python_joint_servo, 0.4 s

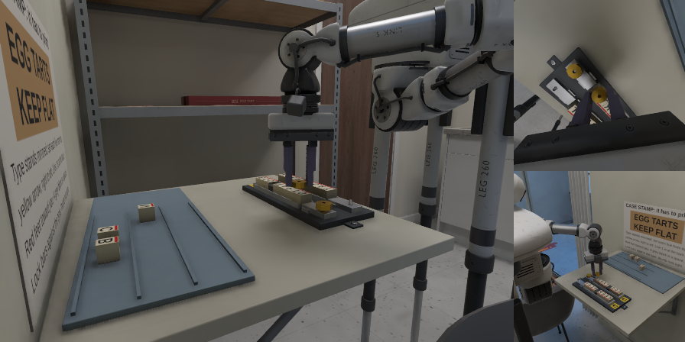R joints -79 108 81 130 70 85 -115, 590 65 67, 1 0 -100, 90 -45 1, 27. Torso joints 589. Base. Camera 913 515 194, -45 -87 -20, -88 47 -2
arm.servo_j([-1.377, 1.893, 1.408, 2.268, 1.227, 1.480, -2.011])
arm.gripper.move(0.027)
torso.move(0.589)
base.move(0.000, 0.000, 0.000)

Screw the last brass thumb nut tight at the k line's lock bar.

arm.servo_j([-1.652, 1.915, 1.360, 2.414, 1.193, 1.450, -2.683])
arm.gripper.move(0.017)
